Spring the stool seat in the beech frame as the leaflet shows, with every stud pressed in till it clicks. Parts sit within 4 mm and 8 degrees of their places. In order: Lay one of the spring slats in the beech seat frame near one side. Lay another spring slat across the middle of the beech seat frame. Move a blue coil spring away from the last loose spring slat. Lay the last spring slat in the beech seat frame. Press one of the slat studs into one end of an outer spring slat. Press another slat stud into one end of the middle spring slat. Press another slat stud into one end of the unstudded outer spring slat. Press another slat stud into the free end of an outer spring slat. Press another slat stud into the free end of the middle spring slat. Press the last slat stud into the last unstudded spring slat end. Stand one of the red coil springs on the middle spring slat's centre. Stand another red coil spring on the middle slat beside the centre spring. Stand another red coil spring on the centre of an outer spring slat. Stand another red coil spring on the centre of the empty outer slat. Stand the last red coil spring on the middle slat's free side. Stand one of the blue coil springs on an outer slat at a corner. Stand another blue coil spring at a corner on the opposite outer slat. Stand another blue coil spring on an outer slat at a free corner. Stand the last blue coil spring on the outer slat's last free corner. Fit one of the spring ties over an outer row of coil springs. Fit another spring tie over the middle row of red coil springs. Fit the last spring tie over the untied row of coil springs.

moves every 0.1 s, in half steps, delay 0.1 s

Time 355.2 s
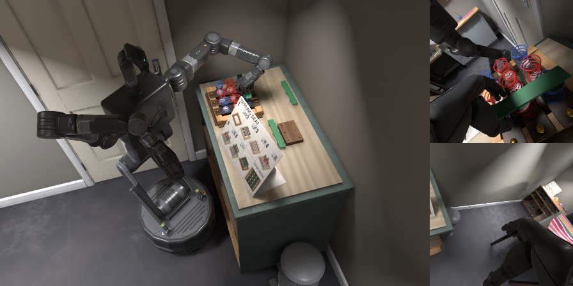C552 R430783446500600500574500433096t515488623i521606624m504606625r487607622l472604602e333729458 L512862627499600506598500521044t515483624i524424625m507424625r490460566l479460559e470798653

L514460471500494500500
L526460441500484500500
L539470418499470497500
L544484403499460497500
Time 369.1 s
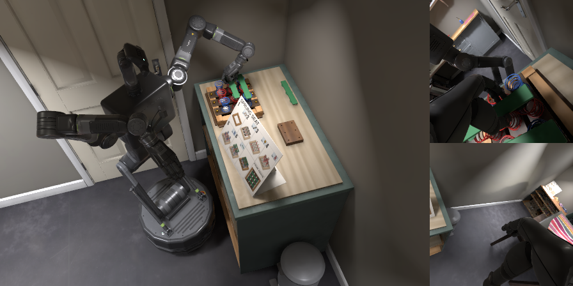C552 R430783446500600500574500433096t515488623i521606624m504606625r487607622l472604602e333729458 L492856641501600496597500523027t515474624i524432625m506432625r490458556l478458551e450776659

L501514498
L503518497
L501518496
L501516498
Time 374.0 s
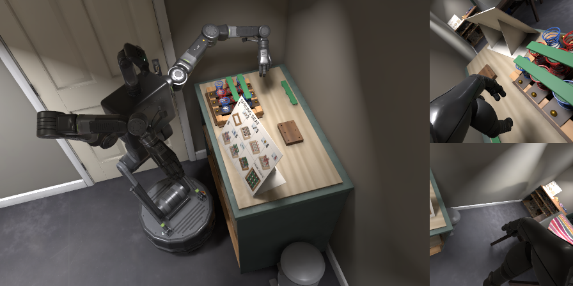C552 R430783446500600500574500433096t515488623i521606624m504606625r487607622l472604602e332729458 L538850649502600500494500600043t515482624i524424625m506424625r490460566l479461560e467787653

L551494506500448500500
L553494507500448500500
L553494505500448500500
L553492505501448498500
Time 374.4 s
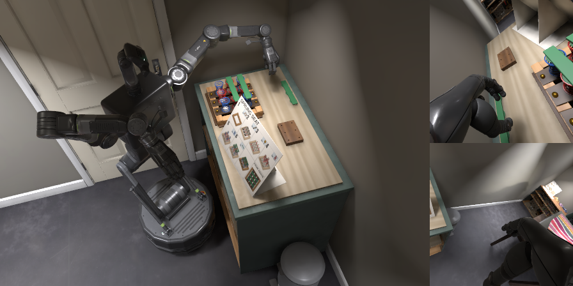C552 R430783446500600500574500433096t515488623i521606624m504606625r487607622l472604602e332729458 L548849650501600500459500591043t515482624i524424625m506424625r490460566l479461560e469788653

L553494505501448498500
L553498505500448500500
L553504505500448500500
L551512504500448500500
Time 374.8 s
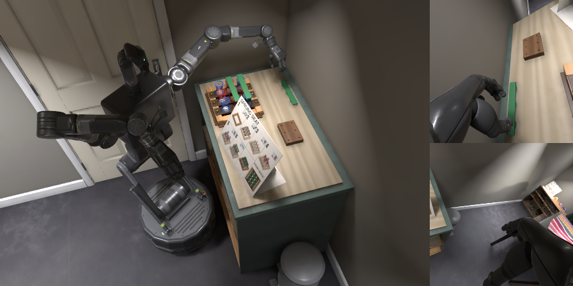C552 R430783446500600500574500433096t515488623i521606624m504606625r487607622l472604602e332729458 L559848652501600500430500571043t515482624i524424625m506424625r490460566l479461560e471788651

L549522505502448501500
L545532504502448501500
L541542503501448498500
L535552503501448498500
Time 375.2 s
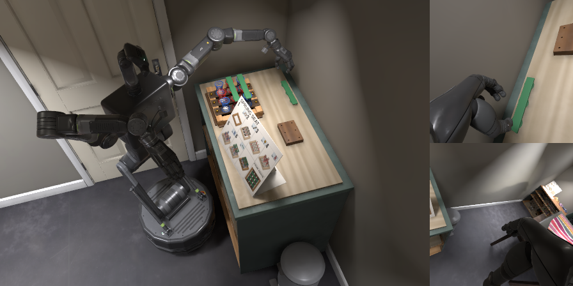C552 R430783446500600500574500433096t515488623i521606624m504606625r487607622l472604602e332729458 L569853654500600501409499542043t515482624i524424625m506424625r490460566l479461560e475789649

L527558502501450498500
L521562500500452500500
L515566499500456500500
L511568499500458500500
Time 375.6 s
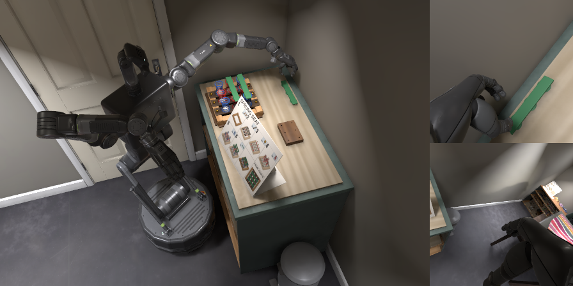C552 R430783446500600500574500433096t515488623i521606624m504606625r487607622l472604602e332729458 L575864655500600500400500508043t515482624i524424625m506424625r490460566l479461560e478792646

L505566497502464501500
L503560499503468499500
L501546496501478498500
L501524498500488500500
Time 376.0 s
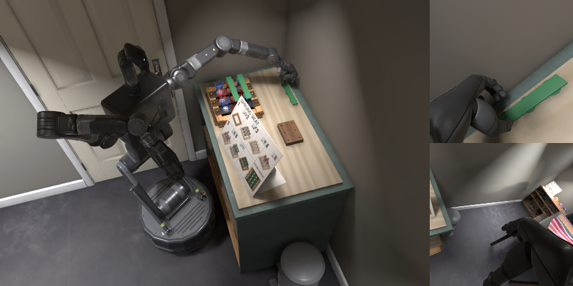C552 R430783445500600500574500433096t515488623i521606624m504606625r487607622l472604602e332729458 L577877655500600500402500482043t515482624i524424625m506424625r490460566l479461560e482798643

hold
L499496497
hold
hold
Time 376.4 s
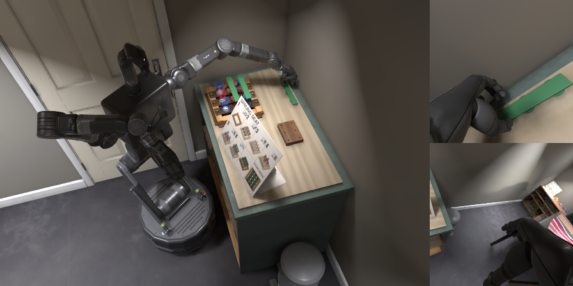C552 R430783445500600500574500433096t515488623i521606624m504606625r487607622l472604602e332729458 L577881655500600500403500477043t515482624i524424625m506424625r490460566l479461560e483799642

hold
hold
L499518497
L497538497
L497546497
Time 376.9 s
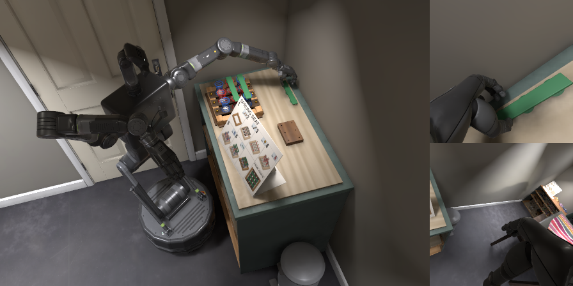C552 R430783445500600500574500433096t515488623i521606624m504606625r487607622l472604602e332729458 L577883655500600500403500477043t515482624i524424625m506424625r490460566l479461560e483800642

L498534499
L499524497
L499516497
L499508497
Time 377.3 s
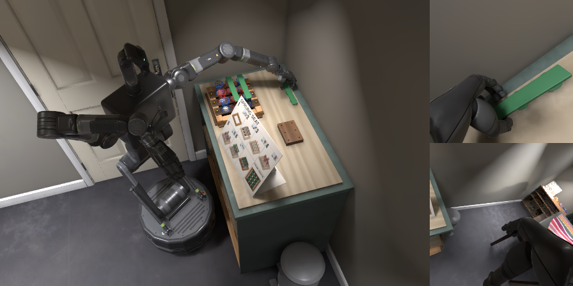C552 R430783446500600500574500433096t515488623i521606624m504606625r487607622l472604602e332729458 L577890655500600500403500477043t515482624i524424625m506424625r490460566l479461560e485805640

hold
hold
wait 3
L497496495
hold
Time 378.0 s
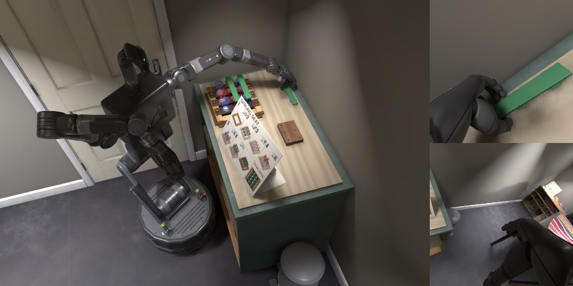C552 R430783445500600500574500433096t515488623i521606624m504606625r487607622l472604602e332729458 L577891655500600500403500477043t515482624i524424625m506424625r490460566l479461560e485806639

hold
hold
Lt500495500i500506500m500505500
Lt500489500i500511500m500511500
Lt500489500i500512500m500512500
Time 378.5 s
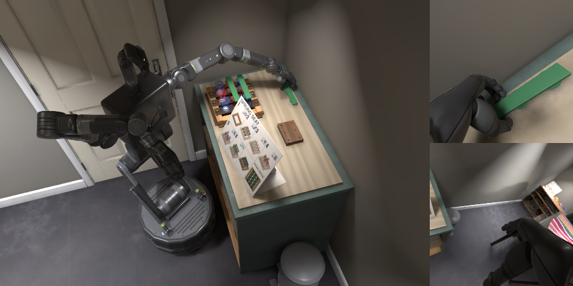C552 R430783445500600500574500433096t515488623i521606624m504606625r487607622l472604602e332729458 L577891655500600500403500477043t515482624i524424625m506424625r490460566l479461560e485805639

Lt500491500i500506500m500505500
Lt500498499i499502499m500501499
Lt501489497i499505498m500504498r500500498l500499498
Lt502482495i499509497m500508497r500500497l501500497
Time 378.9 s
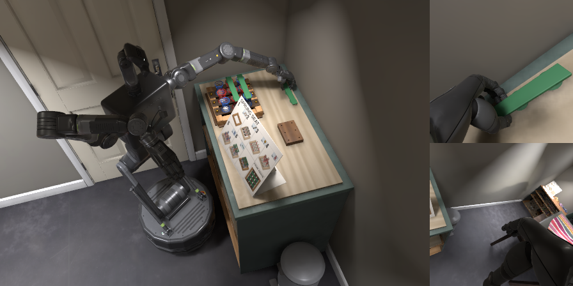C552 R430783445500600500574500433096t515488623i521606624m504606625r487607622l472604602e332729458 L577891655500600500403500477029t515476625i524432626m506432625r490460566l479461560e485805639

Lt502481495m499508497l501499497
L499496497t502480494i499511497m499510496r500500497l501499497
L499492497r500500497
L499480497t502481495m500510497l500500498
L499462497500502500500r500500497l500500498
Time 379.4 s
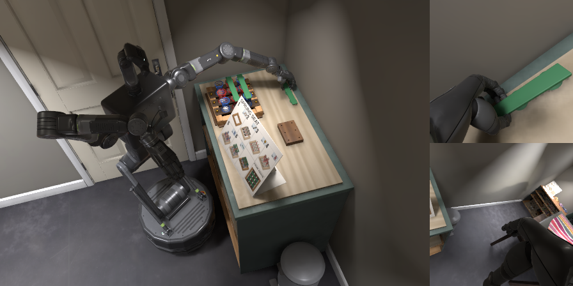C552 R430783445500600500574500433096t515488623i521606624m504606625r487607622l472604602e332729458 L577891655500600500403500477027t515475624i524433625m506433625r490459561l479460555e485805639

L497440497500510500500
L495424496500522500500r500499497l500499498
L491416495500532500500
L490414492498538499500
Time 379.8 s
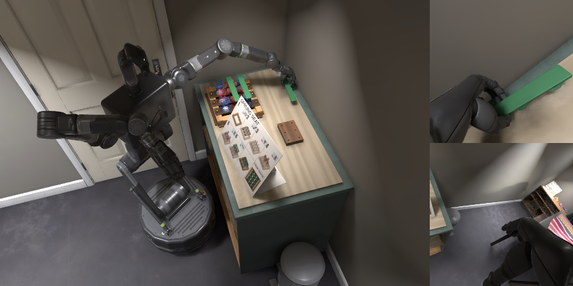C552 R430783445500600500574500433096t515488623i521606624m504606625r487607622l472604602e332729458 L576881655500600500401500484027t515475624i524433625m507433625r490459558l479460553e482799643

L484416491498542499500r499499499l500499499
L477420488497546501500
L467426485499550502500
L459434483500552500500r500499499l500500499
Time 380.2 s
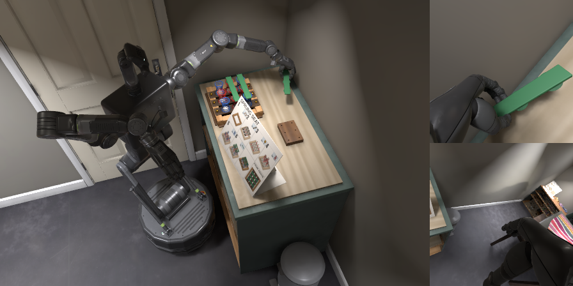C552 R430783445500600500574500433096t515488623i521606624m504606625r487607622l472604602e332729458 L573865654500600500401500512027t515475624i524433625m507433625r490458557l478458552e477790647

L454442481500554500500
L448454479497554501500
L444468478497554501500
L442478477499554502500
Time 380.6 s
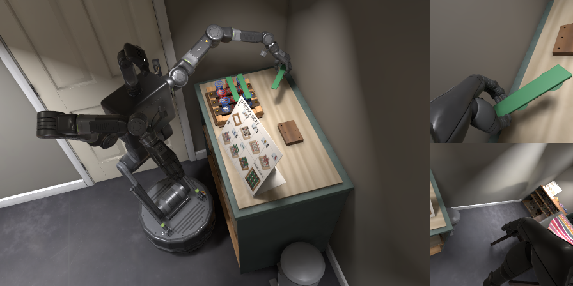C552 R430783446500600500574500433096t515488623i521606624m504606625r487607622l472604602e332729458 L565853650500600500411500547027t515475624i524433625m507433625r490457556l478458551e471785651

L441486475499554502500
L439492474499554502500e481508513
L437498473499554504500
L438502476501554504500
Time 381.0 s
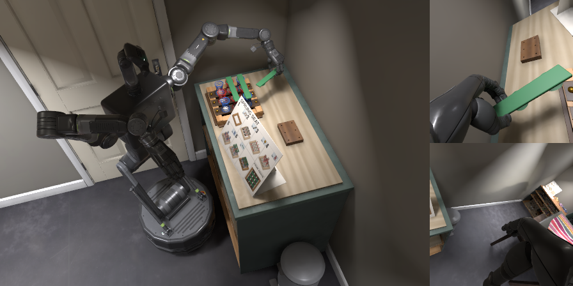C552 R430783446500600500574500433096t515488623i521606624m504606625r487607622l472604602e332729458 L553850646500600499434501575027t515475624i524433625m507433625r490457556l478458551e466784654

L440502476499554502500
L441502475499554502500
L440502476499552502500
L440502476501552503500
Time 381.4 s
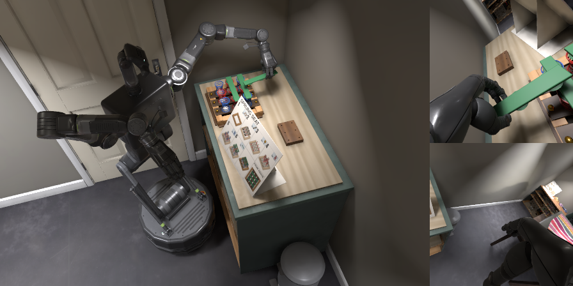C552 R430783446500600500574500433096t515488623i521606624m504606625r487607622l472604602e332729458 L541851642499600499466500594027t515475624i524433625m507433625r490457556l478458551e463785656

L440500476501552503500
L441500474501554503500
L441500474499554502500
L441500474499554502500
